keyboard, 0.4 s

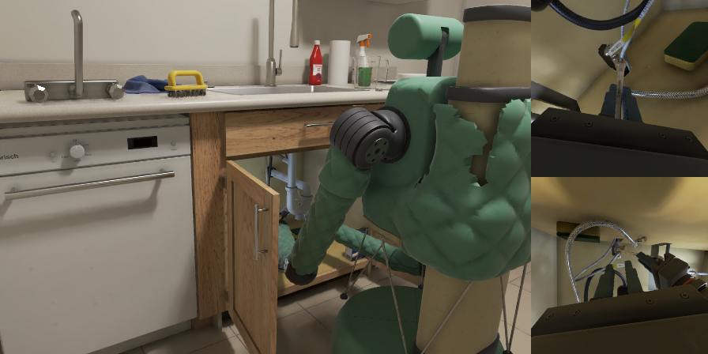R 188 813 1826, -59 38 71, -67 27 -69, 20. L 47 835 1883, -13 44 89, 75 62 -20, 12. Base. Camera 906, 0 28 96, 100 -1 0

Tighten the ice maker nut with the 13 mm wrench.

L> a12 r9 w3 k5 e7 l1 x12
